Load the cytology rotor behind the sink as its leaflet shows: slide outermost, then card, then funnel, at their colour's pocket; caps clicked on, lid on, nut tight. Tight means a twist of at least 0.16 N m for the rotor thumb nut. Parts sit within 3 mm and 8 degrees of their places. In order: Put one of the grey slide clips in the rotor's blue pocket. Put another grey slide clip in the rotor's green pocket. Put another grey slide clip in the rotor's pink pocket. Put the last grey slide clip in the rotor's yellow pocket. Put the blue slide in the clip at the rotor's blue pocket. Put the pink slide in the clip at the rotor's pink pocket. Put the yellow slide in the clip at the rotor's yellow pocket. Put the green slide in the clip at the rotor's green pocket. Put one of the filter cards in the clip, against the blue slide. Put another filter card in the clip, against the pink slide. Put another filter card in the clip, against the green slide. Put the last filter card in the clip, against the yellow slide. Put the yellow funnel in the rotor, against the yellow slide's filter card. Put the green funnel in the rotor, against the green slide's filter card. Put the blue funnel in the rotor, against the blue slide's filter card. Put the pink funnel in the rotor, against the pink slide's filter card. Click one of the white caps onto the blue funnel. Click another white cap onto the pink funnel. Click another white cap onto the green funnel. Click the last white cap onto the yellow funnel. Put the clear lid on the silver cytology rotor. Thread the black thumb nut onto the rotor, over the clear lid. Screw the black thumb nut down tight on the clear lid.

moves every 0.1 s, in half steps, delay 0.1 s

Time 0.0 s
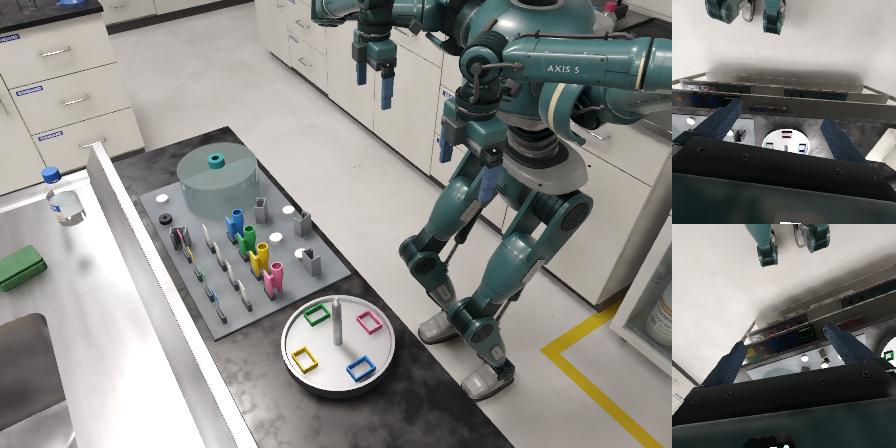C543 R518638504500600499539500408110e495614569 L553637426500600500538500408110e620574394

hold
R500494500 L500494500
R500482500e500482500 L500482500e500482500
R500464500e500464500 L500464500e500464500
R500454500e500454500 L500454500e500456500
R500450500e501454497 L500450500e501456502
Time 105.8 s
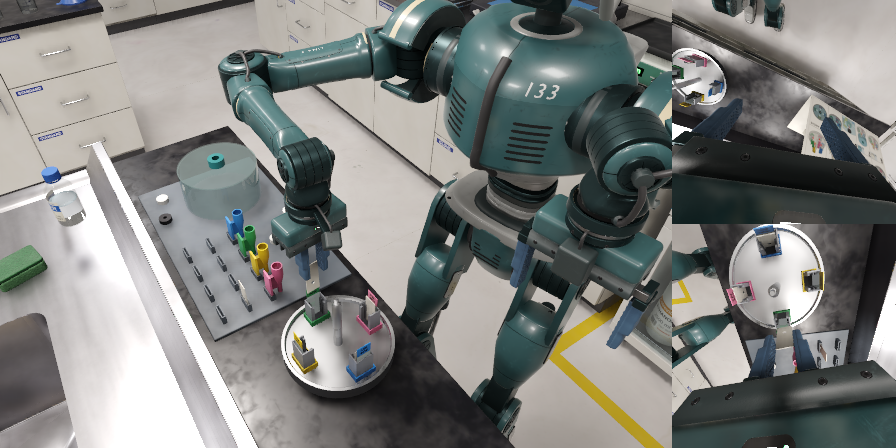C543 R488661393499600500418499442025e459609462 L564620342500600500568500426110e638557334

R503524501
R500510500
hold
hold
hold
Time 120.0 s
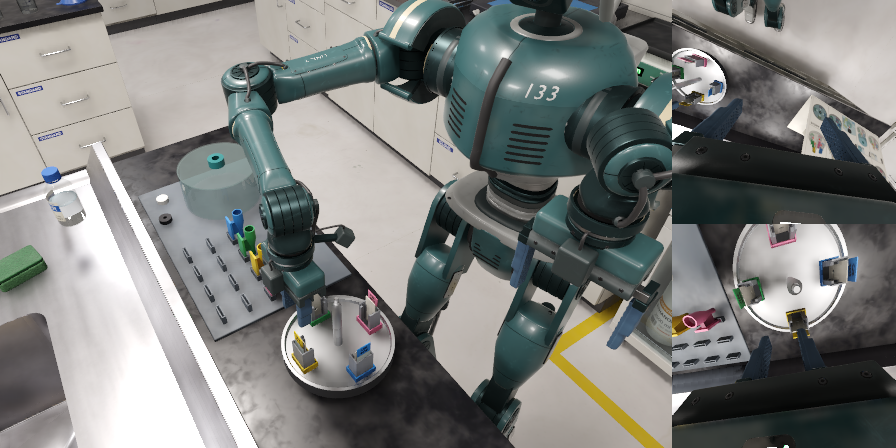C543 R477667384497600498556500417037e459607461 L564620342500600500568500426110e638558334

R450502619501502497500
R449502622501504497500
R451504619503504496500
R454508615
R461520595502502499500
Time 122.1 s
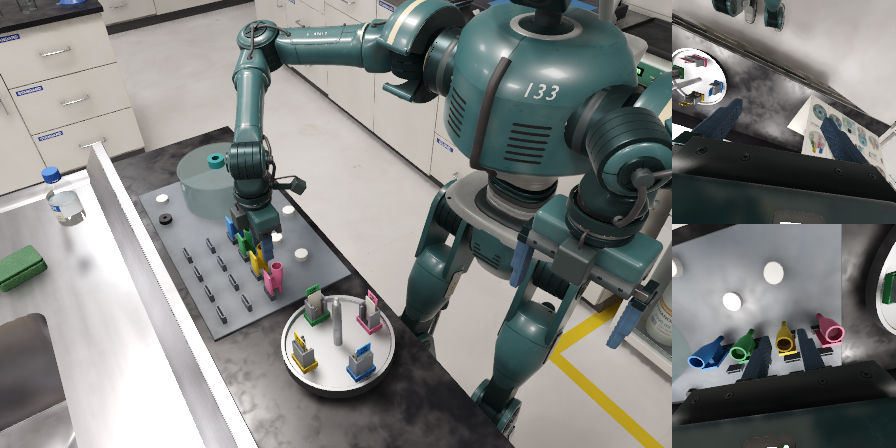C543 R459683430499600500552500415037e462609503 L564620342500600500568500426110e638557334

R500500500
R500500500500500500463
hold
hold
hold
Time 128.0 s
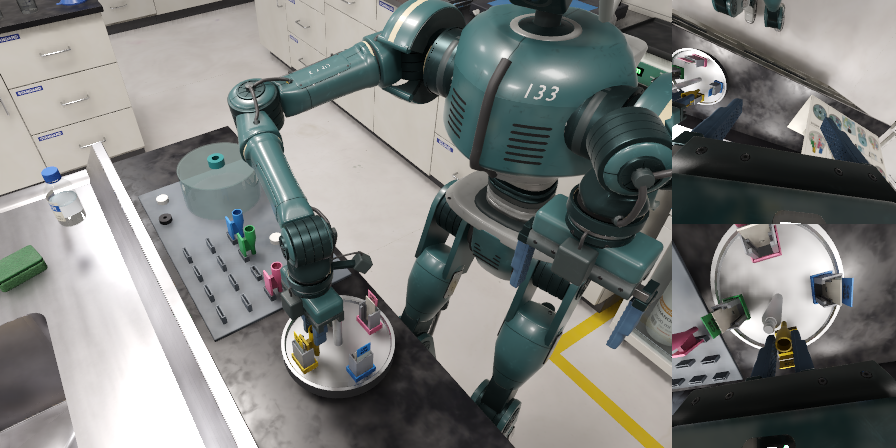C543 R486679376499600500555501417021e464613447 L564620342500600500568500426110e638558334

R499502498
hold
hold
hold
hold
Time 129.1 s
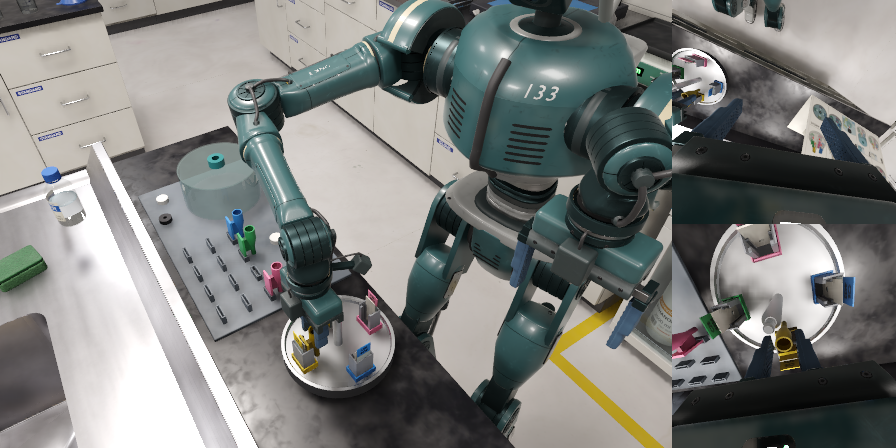C543 R486679376499600500555501417031e464613447 L564620342500600500568500426110e638558334

R500468500500500500506
R495454507
R489448517
R478462542500502500500
R463482569
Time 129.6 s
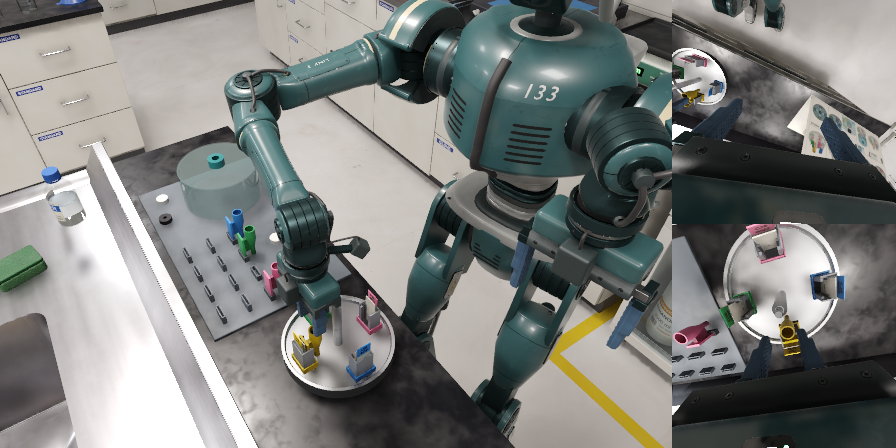C543 R484669379499600500555500417037e461607452 L564620342500600500568500426110e638558334

R451498593
R445500606
R440502611
R440502611502502499500e500490619
R440500614e510484620
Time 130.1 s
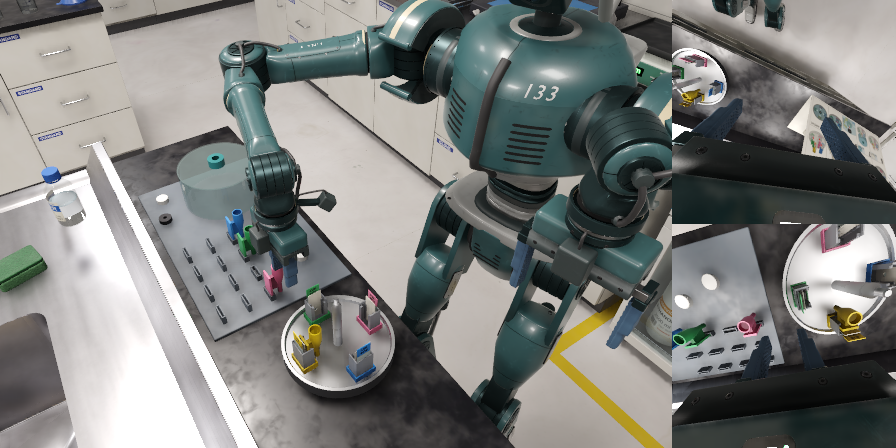C543 R470668406499600499554500416037e457606483 L564620342500600500568500426110e638558334

R440500614
R441504608502502499500
R444506602
R454518585
R468532561500500500500
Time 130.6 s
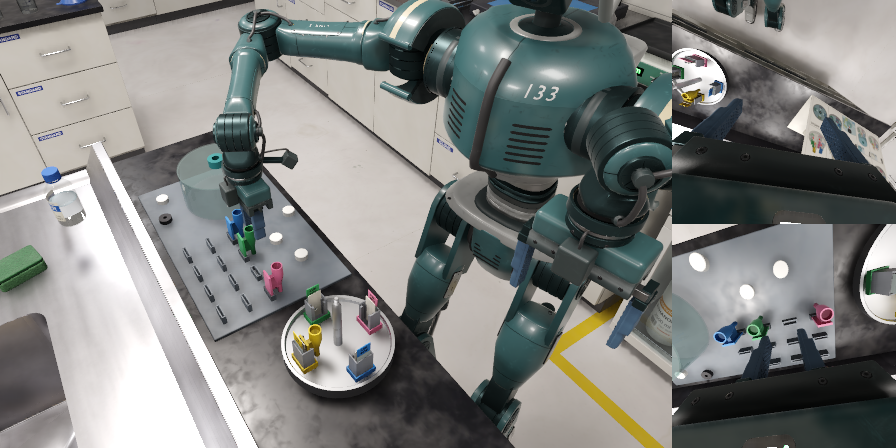C543 R454669436500600500553500415037e465604511 L564620342500600500568500426110e638558334

R481534536
R492524514
R498512501
R500504500500502500500
hold
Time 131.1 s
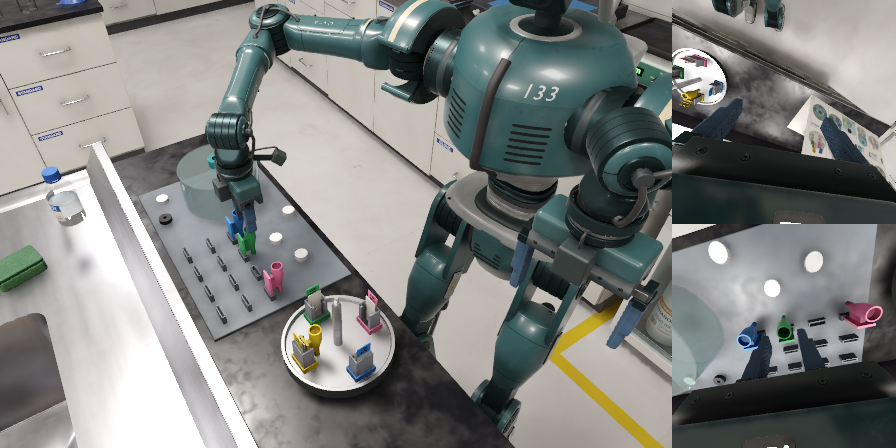C543 R450675443500600500553500415037e466605515 L564620342500600500568500426110e638558334

hold
hold
R503500501
R505502502499500503500
R504508503
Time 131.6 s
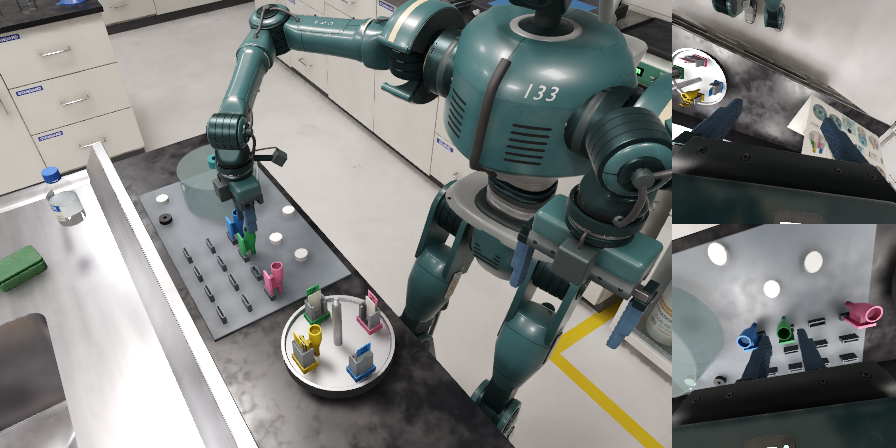C543 R451676443499600500552500415037e467605515 L564620342500600500568500426110e638558334

R501514502
R500524500
R499530498
R499524498
R500514500
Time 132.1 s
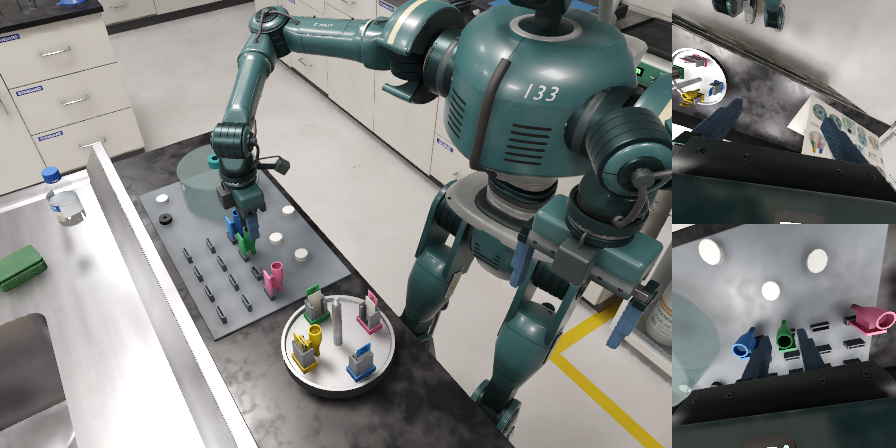C543 R451682443499600500552500415037e466607514 L564620342500600500568500426110e638558334

R500506500
R500502500
hold
R500500500500500500463
hold
hold
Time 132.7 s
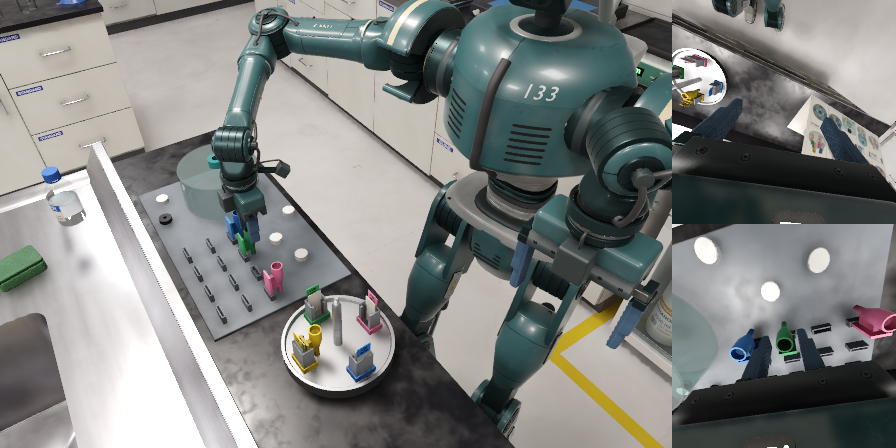C543 R451683443499600500552500415029e466607514 L564620342500600500568500426110e638558334

hold
hold
hold
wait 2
R500478500
R502454499500502500500
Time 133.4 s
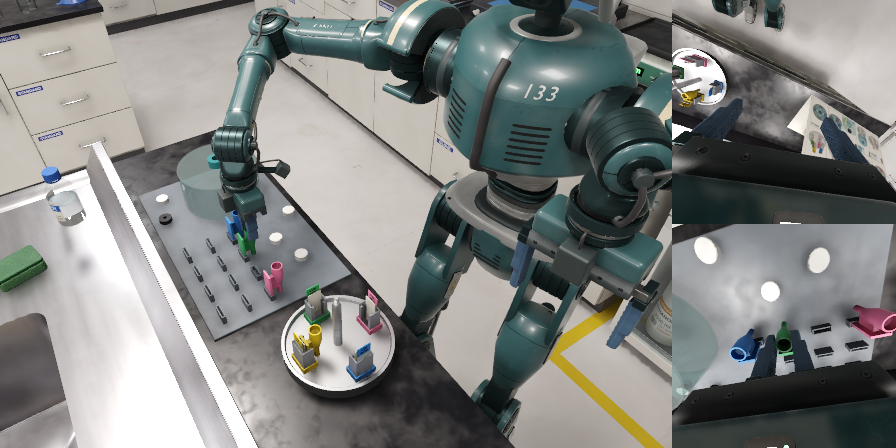C543 R451681443499600500552500415021e466607514 L564620342500600500568500426110e638558334

R505434493500506500500
R514422483500514500500e496478497
R531414457500534500500
R551418431502556499500
R566438408502572499500
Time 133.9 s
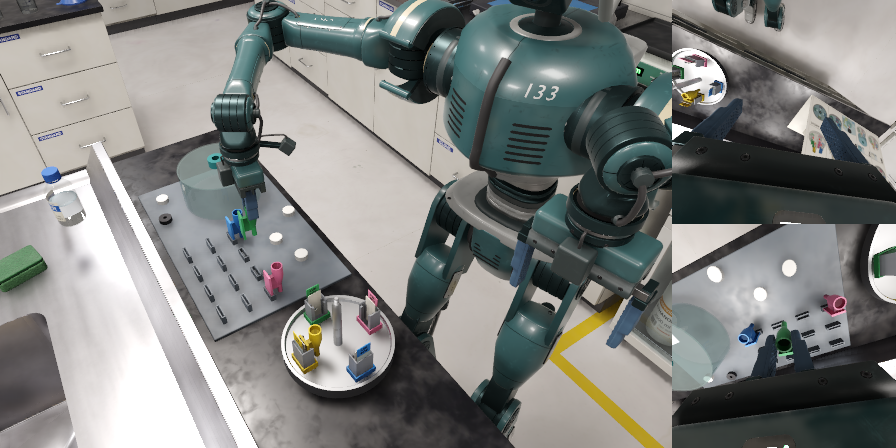C543 R458659434498600499528500404021e464602509 L564620342500600500568500426110e638558334

R573464397500582500500
R578484393498588501500
R579496392497590499500e482496373
R579502392497588499500e493494371
R577504395497586499500e503496375
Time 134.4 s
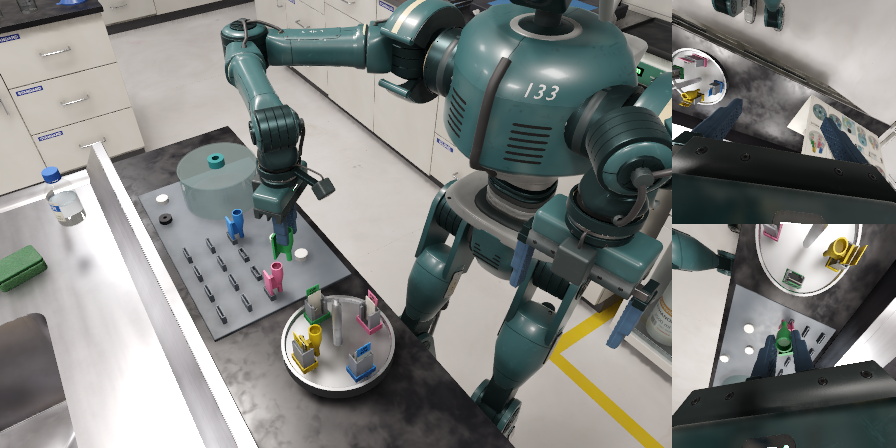C543 R479654404498600500450499413021e457600476 L564620342500600500568500426110e638557334

R565512411497574499500
R550524433497556499500
R529540461499534498500
R511550483499516498500
R503542496
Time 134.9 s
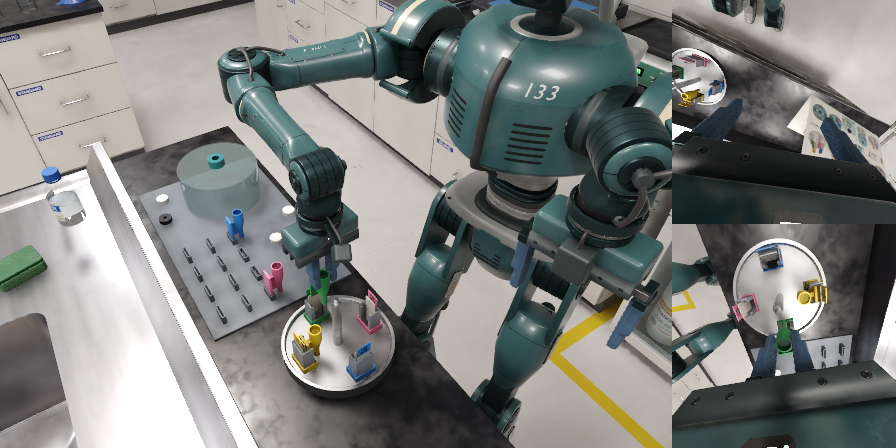C543 R491663389499600500417499444021e460604457 L564620342500600500568500426110e638558334

R498526501
hold
R500502500
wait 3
R499500503
R497500506
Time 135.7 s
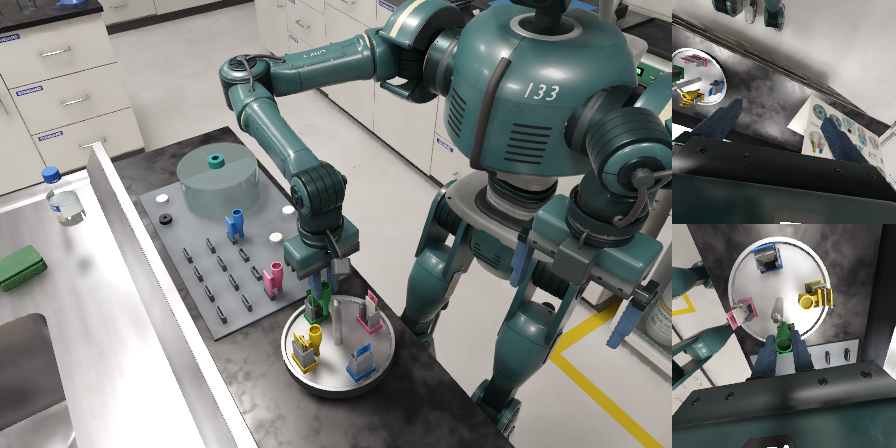C543 R491666389499600499417499444021e460606457 L564620342500600500568500426110e638558334

R494502510
R495502512
R496502509
R497504504
R498506501
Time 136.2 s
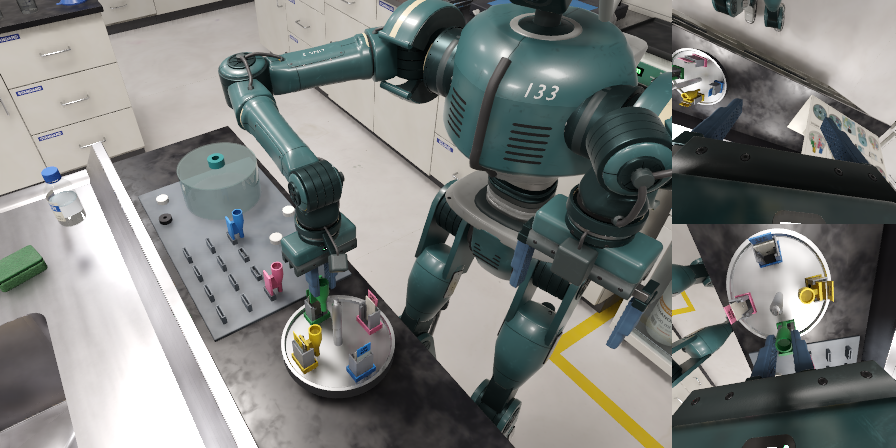C543 R490667391499600499417499444021e459606460 L564620342500600500568500426110e638558334

R500508500
R500508500
R500508500
R500508500
R500510500
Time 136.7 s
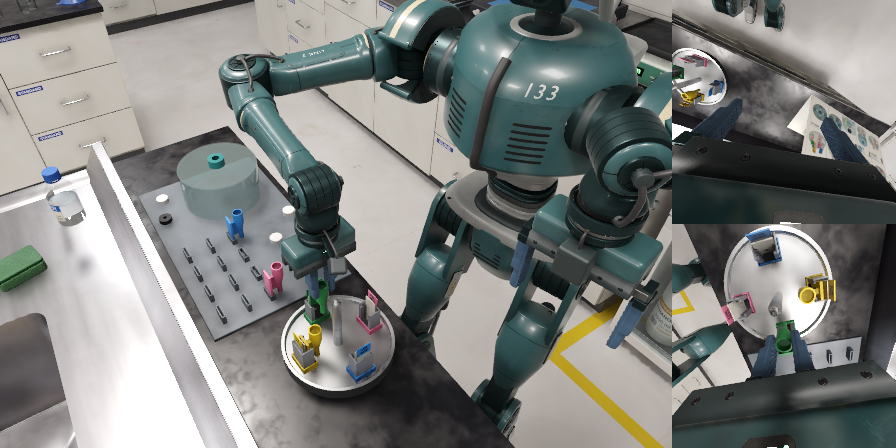C543 R490669391499600499417499444021e459607460 L564620342500600500568500426110e638558334

R500510500
R500512500
R500512500
R500510500
R500510500
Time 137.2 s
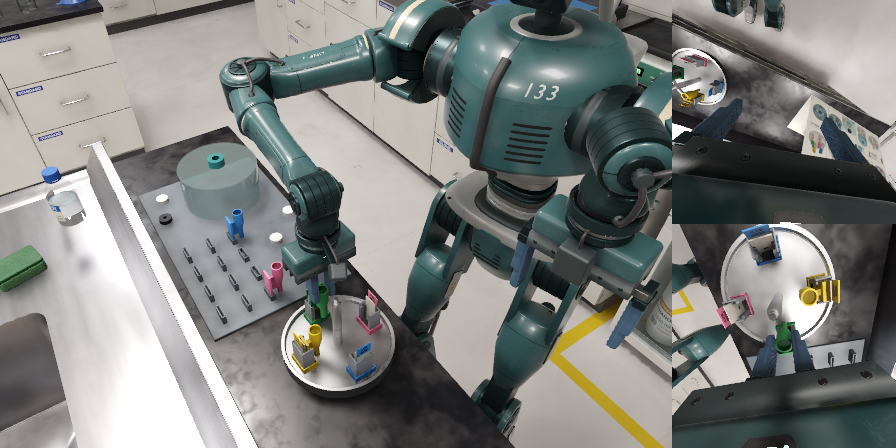C543 R490672391499600499417499444021e460609459 L564620342500600500568500426110e638558334

R500512500
R500512500
R500510500
R500510500
R500512500
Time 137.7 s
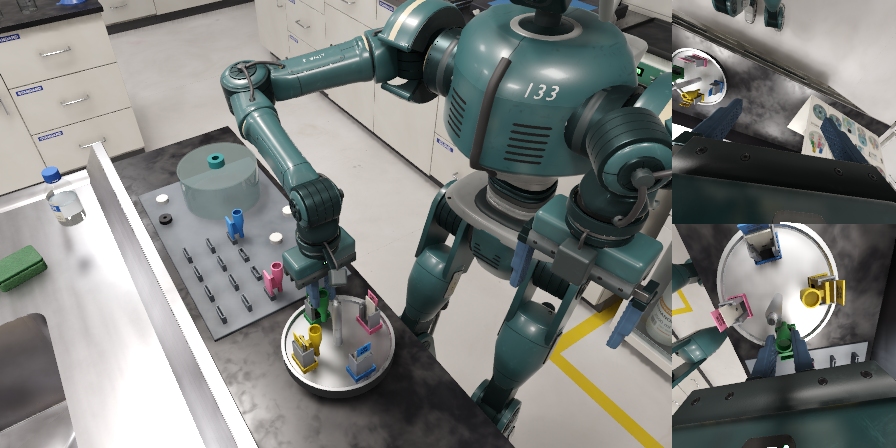C543 R490675391499600499417499444021e460610459 L564620342500600500568500426110e638558334

R500512500
R500510500
R500510500
R500512500
R500510500
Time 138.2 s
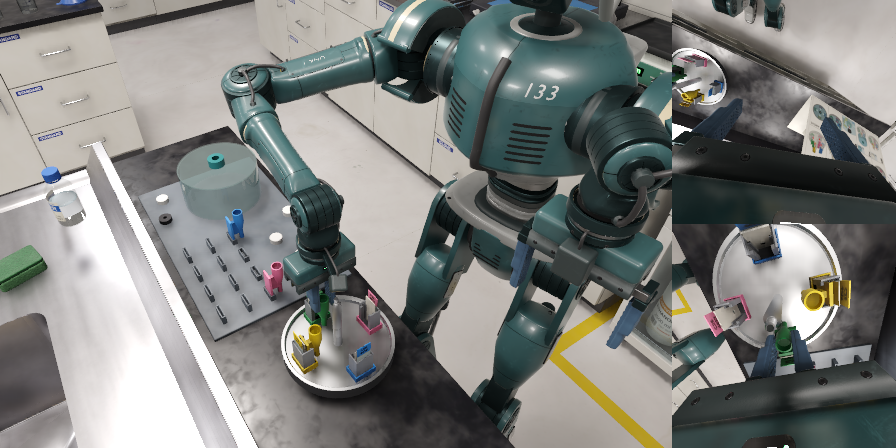C543 R490678391499600499417499444021e460612459 L564620342500600500568500426110e638558334

R500506500
hold
hold
R500500500500500500515
R500500500500500500510
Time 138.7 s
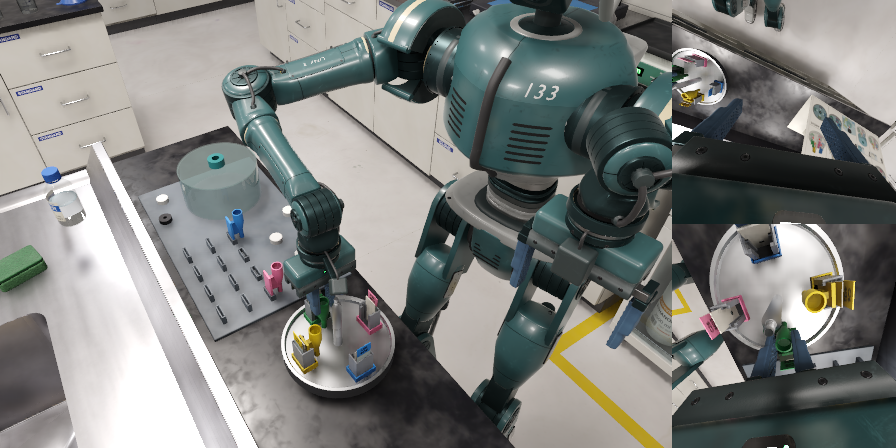C543 R490679391499600499417499444023e460612459 L564620342500600500568500426110e638558334

hold
hold
hold
R500488500
R500468500500500500506
R493454508500506500500
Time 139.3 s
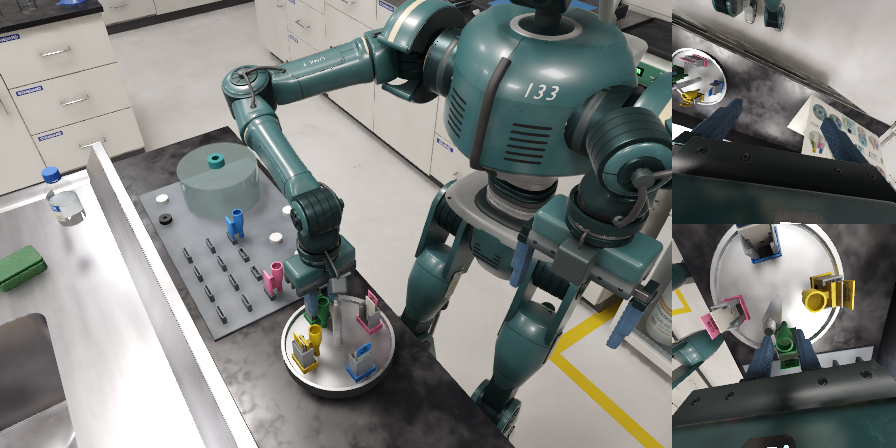C543 R490677391499600499417499444031e460611459 L564620342500600500568500426110e638558334

R484448520500516500500
R466460546500534500500
R444482577502554499500
R430498596500568500500e493490616
R422502607500576500500e505488623
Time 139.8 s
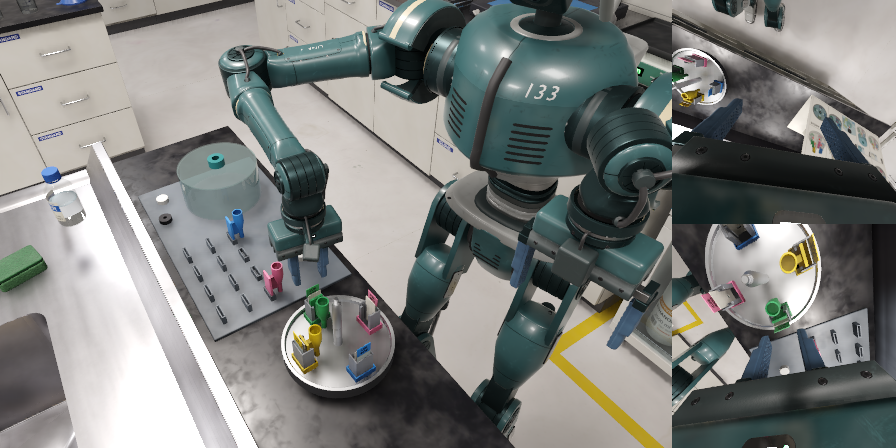C543 R480668404499600499404499473037e457606479 L564620342500600500568500426110e638558334

R421500608502578499500
R421500608502578499500
R422502610502578499500
R420502611502578499500
R423502605500574500500
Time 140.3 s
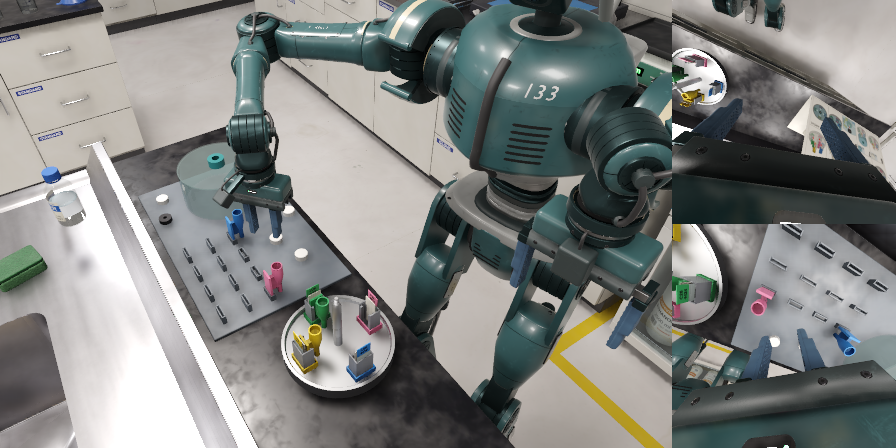C543 R458668435500600500412500547037e465604512 L564620342500600500568500426110e638558334

R427504600501570502500
R443516578503556501500
R464532550502536499500
R481536524502518499500
R491526509
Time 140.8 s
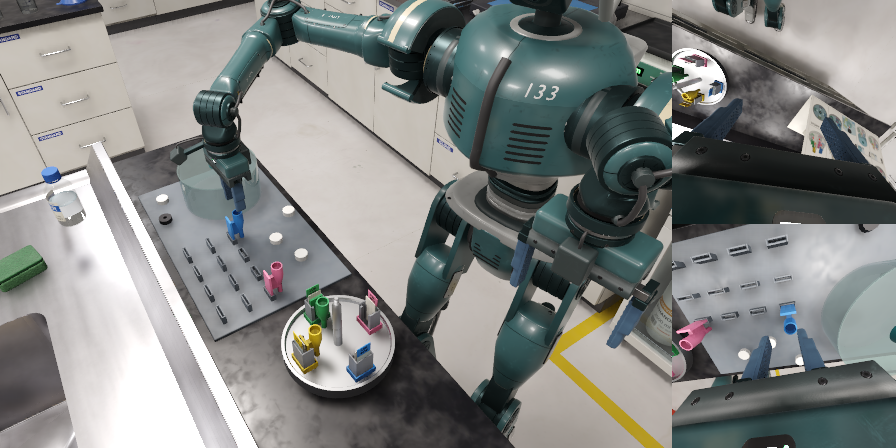C543 R443673456501600500446500584037e472604523 L564620342500600500568500426110e638558334

R498514501
hold
hold
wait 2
R503508501498502501500
R505516502
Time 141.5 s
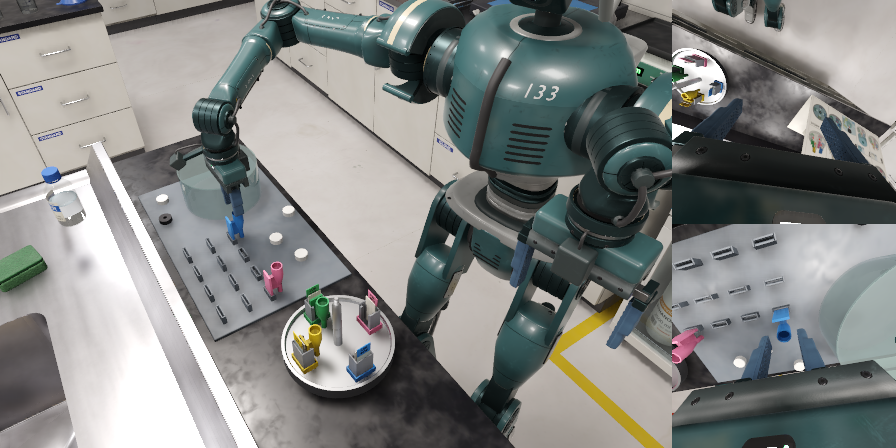C543 R442675456500600500447500585037e472604523 L564620342500600500568500426110e638558334

R504526503
R500530500501500502500
R500524500
R500516500
R500508500
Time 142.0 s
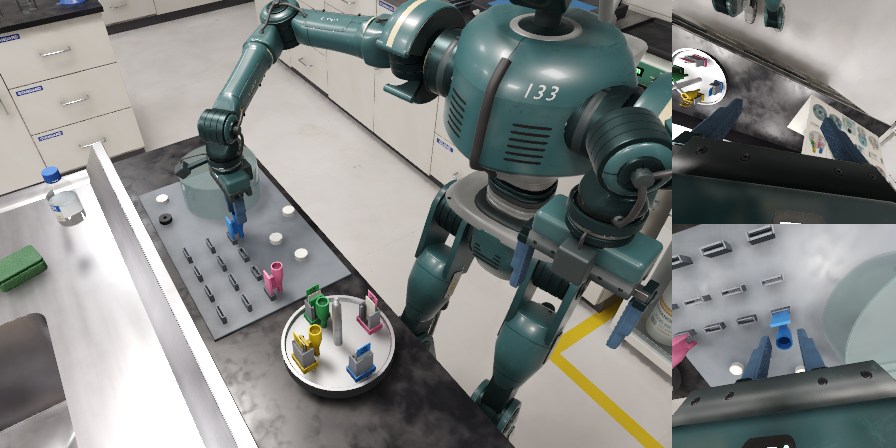C543 R443682457499600500448500585037e471605522 L564620342500600500568500426110e638558334

hold
R500500500500500500463
hold
hold
hold
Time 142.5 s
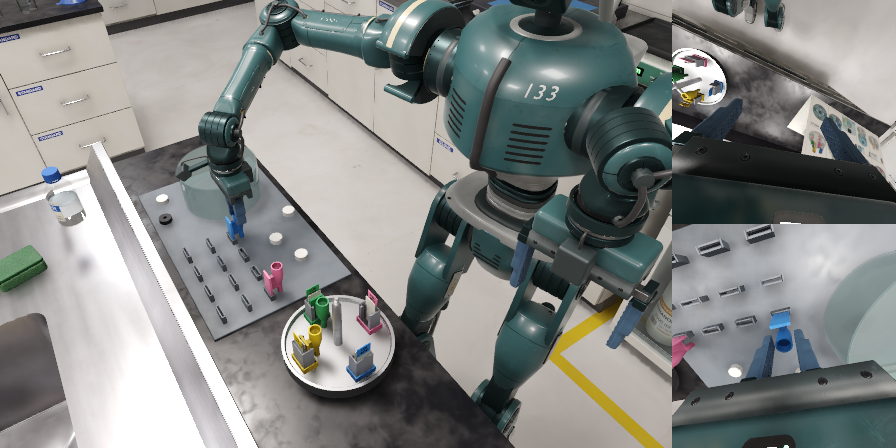C543 R443683457499600500448499585022e471606522 L564620342500600500568500426110e638558334

hold
hold
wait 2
R500478500
R502454499
R504436495500496500500
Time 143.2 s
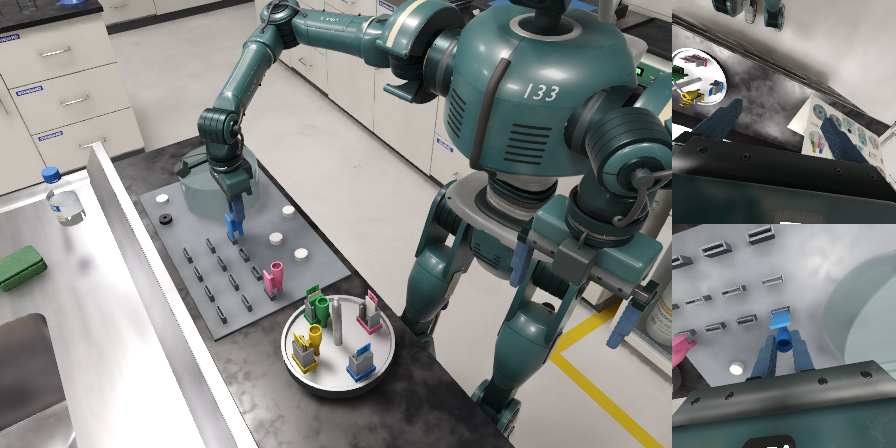C543 R443678457499600500448499585021e472605523 L564620342500600500568500426110e638558334

R508428486500492500500
R525422463500480500500
R544416439502464499500e474486466
R557416418502452499500e461482442
R566418401500444500500e455480422 Le501498502
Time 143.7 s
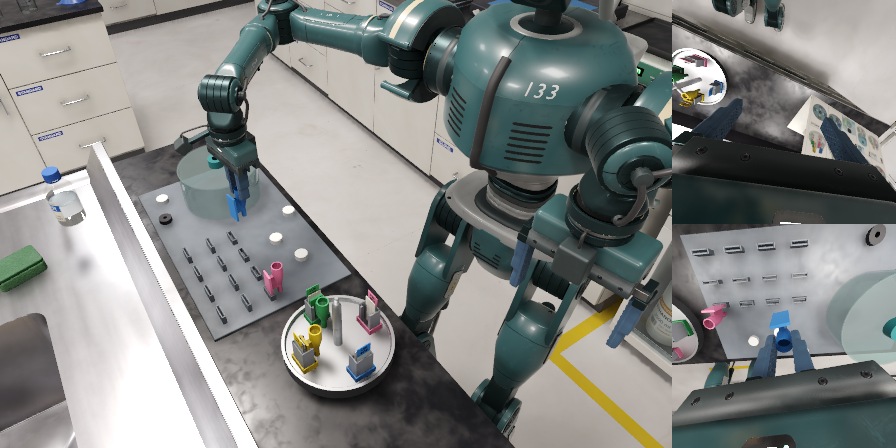C543 R452656444499600500428499569021e468601517 L564620342500600500567500426110e638557334

R572430396500440500500e455482406
R572446396500440500500e460480394
R572472396500440500500
R574492395500440500500
R574500395499442498500
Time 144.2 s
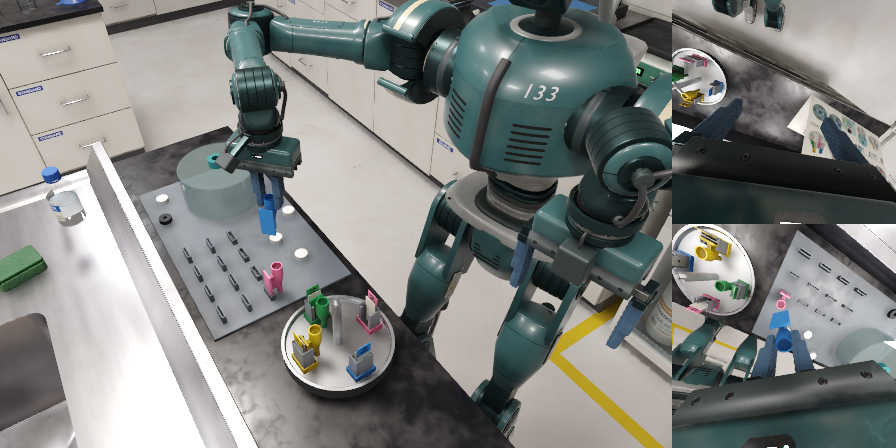C543 R472644415498600500402498518021e458597487 L564620342500600500568500426110e638557335

R574500395499440498500
R573500397499440498500
R573502397500442500500e518494380
R570504399500444500500e529492383
R562510410497450499500
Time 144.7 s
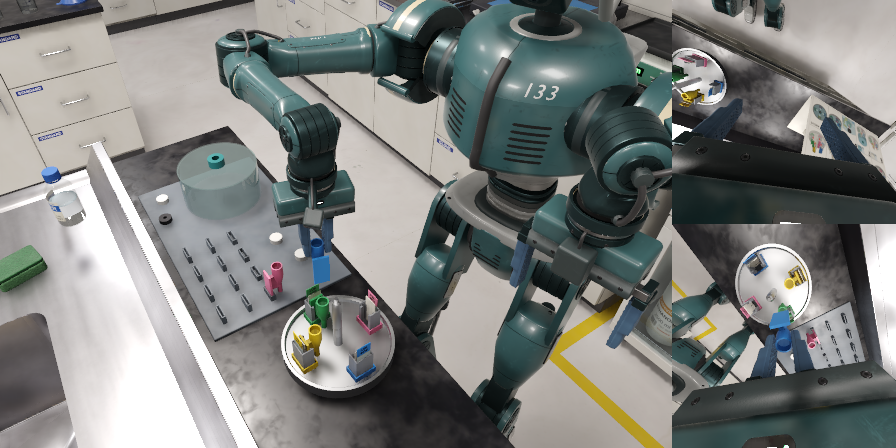C543 R493644386499600501407499462021e461596453 L564620342500600500567500426110e638557334

R545526434497462499500
R528544459498476501500
R513558482
R503564494499498498500
R499564498
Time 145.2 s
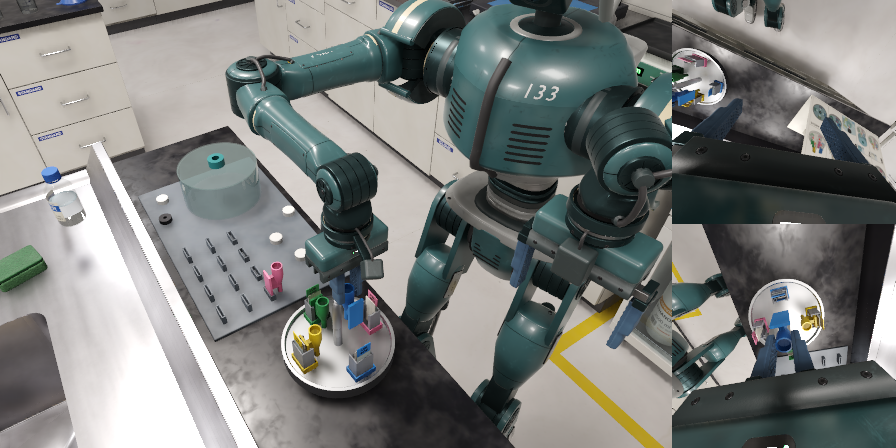C543 R500656375499600500417499444021e466602442 L564620342500600500568500426110e638557334

R498558501
R498540501
R500522500
hold
R500502500
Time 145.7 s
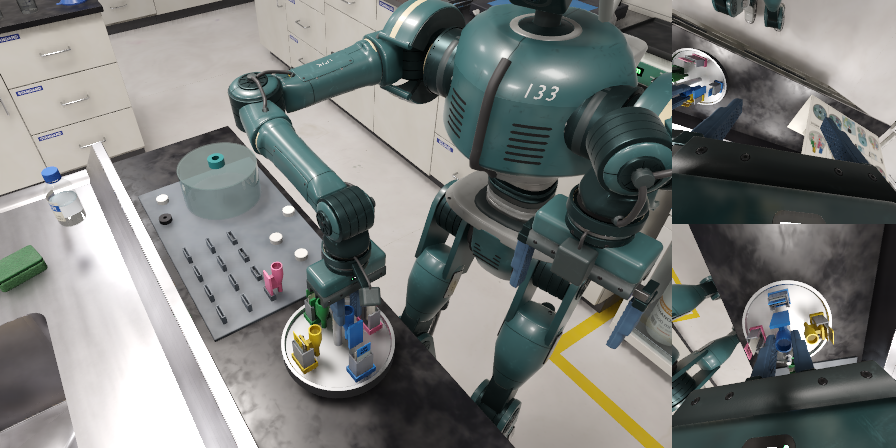C543 R500666375499600500417499444021e466607442 L564620342500600500568500426110e638557334

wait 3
R502500499
R504500495
R506502490
R506502490498502501500
R505502493
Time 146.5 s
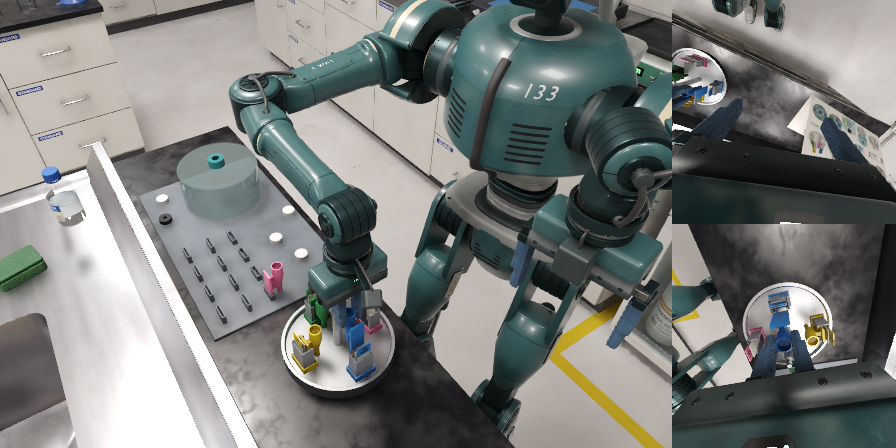C543 R501666374499600500417499444021e467607440 L564620342500600500568500426110e638557334

R503506496
R502508499
R500508500
R500506500
R500506500
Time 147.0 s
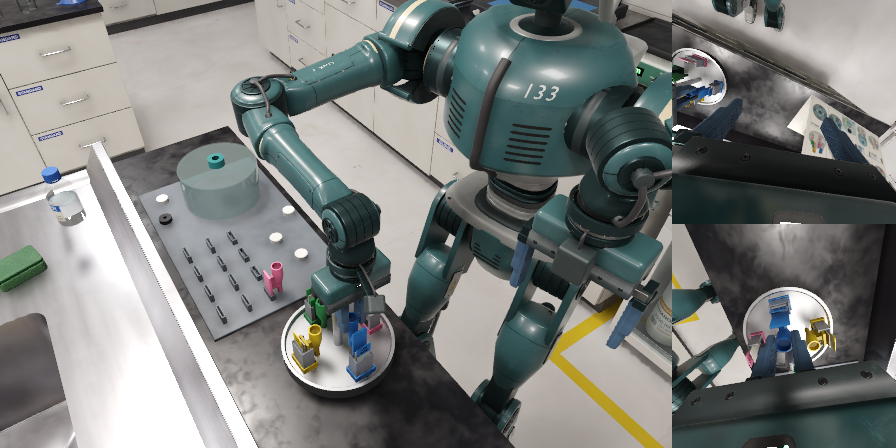C543 R502668373499600499417498445021e467608440 L564620342500600500568500426110e638557334

R500508500
R500510500
R500512500
R500512500
R500510500
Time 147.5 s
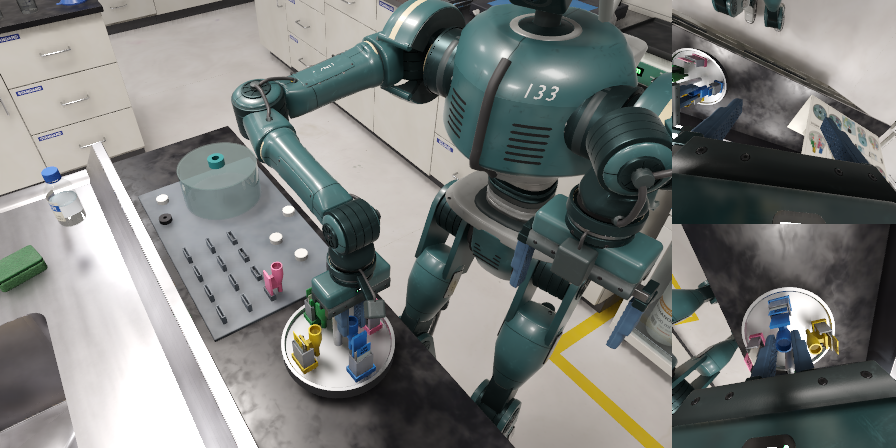C543 R502671373498600499416498445021e467609440 L564620342500600500568500426110e638557334

R500510500
R500512500
R500512500
R500510500
R500510500
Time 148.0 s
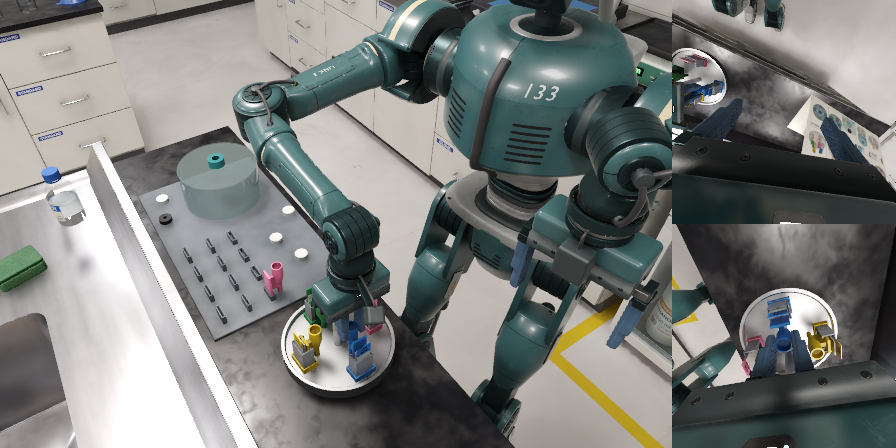C543 R501674373499600499416498445021e468611440 L564620342500600500568500426110e638557334

R500512500
R500512500
R500510500
R500510500
R500512500
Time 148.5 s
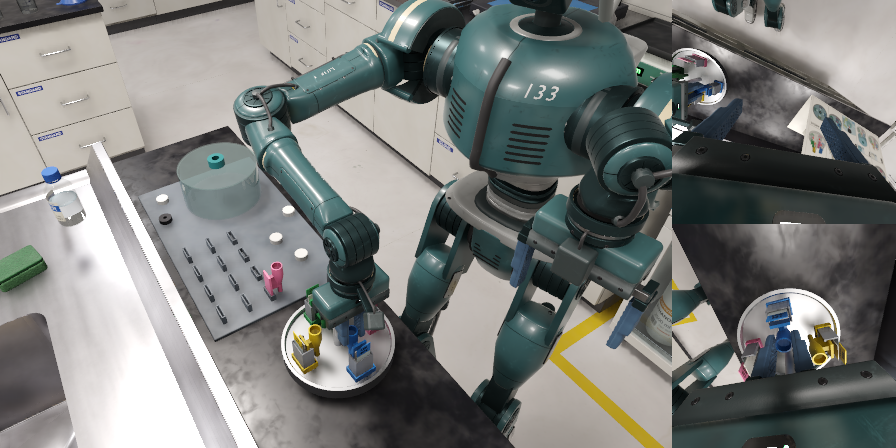C543 R501677373498600499417498445021e468613440 L564620342500600500568500426110e638557334

R500512500
R500508500
R500506500
hold
hold
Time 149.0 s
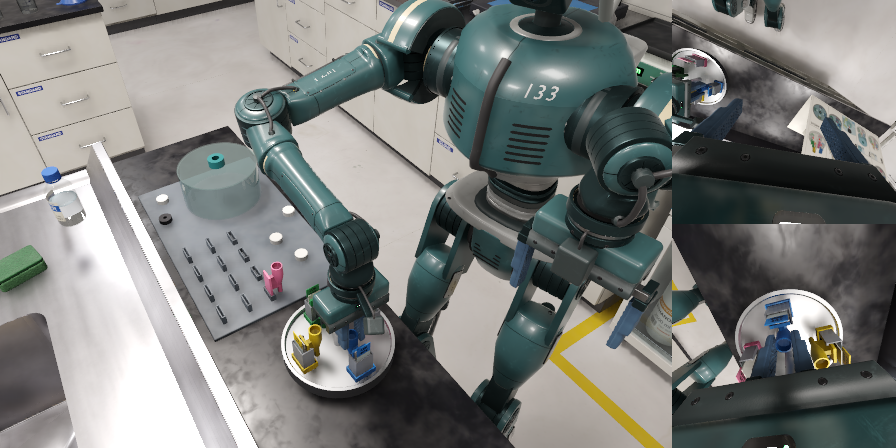C543 R501679373498600499417498445021e468614440 L564620342500600500568500426110e638557334

hold
R500500500500500500514
R500500500500500500510
hold
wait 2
R500486500
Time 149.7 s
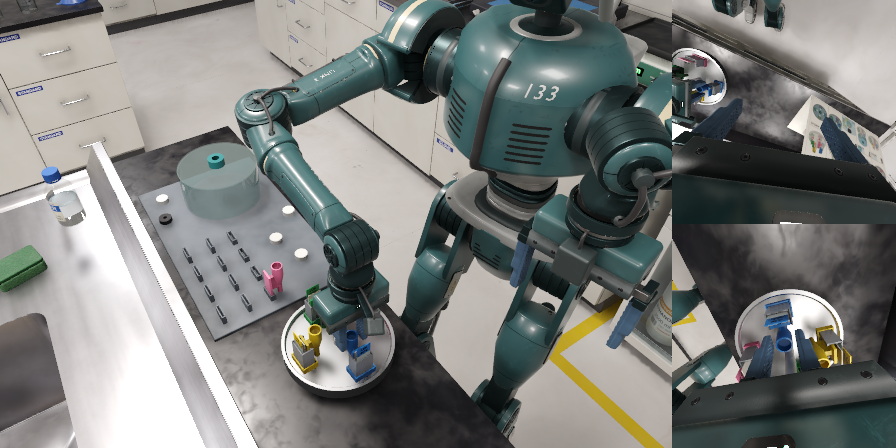C543 R501679373498600499417498445031e468614440 L564620342500600500568500426110e638557334

R498466501500500500506
R498444501
R497428504500502500500
R488426516500516500500
R474430531500534500500
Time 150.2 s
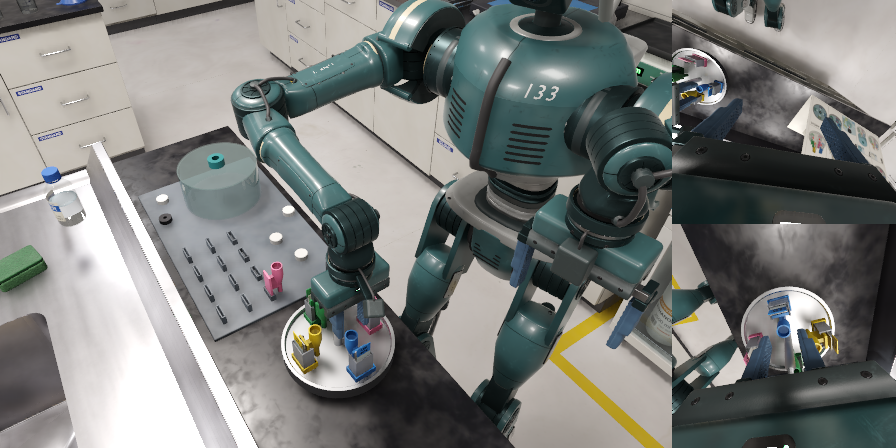C543 R501665374498600499415498447037e466606442 L564620342500600500568500426110e638557334

R459452550502554499500
R447480569502572499500
R438496578500582500500
R436500582500586500500
R436510582501586497500e484500598
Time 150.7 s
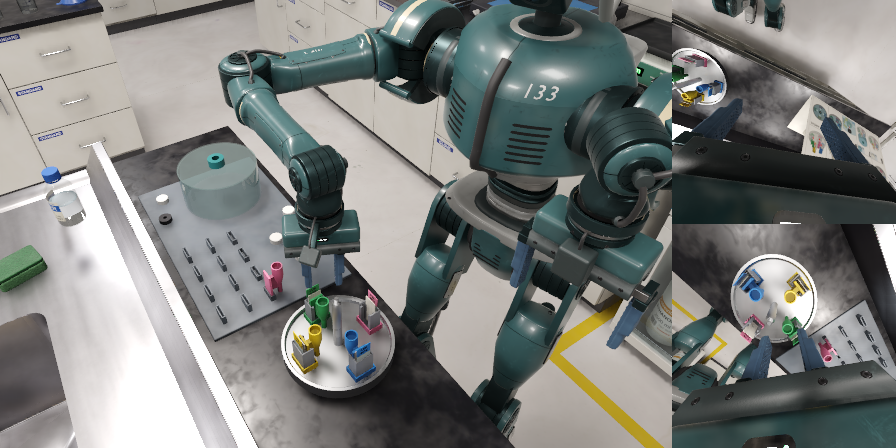C543 R487657391498600499400499507037e458603463 L564620342500600500568500426110e638557334

R437520581501586497500e491502599 Le499502498
R439538580502584499500
R442554576502580499500
R452560561502564499500
R468560541502544499500
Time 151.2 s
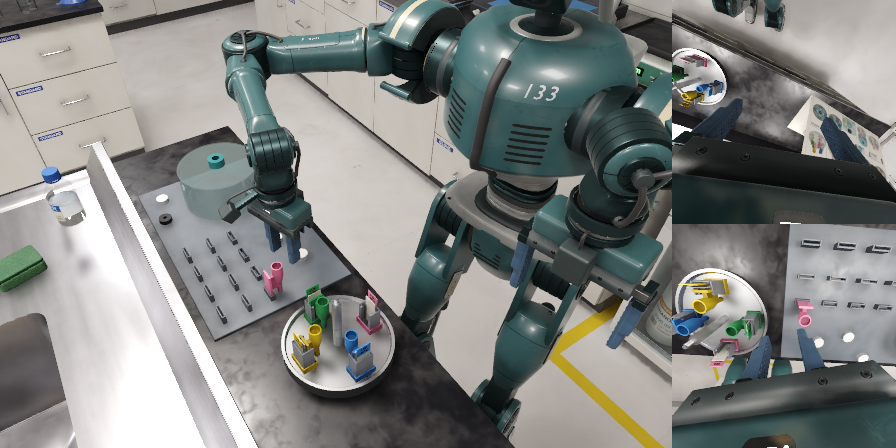C543 R470667413500600499434501575037e458607488 L564620342500600500568500426110e638558334

R482546521501526502500
R493528508
R499512503
R500504500500500500500
R500500500
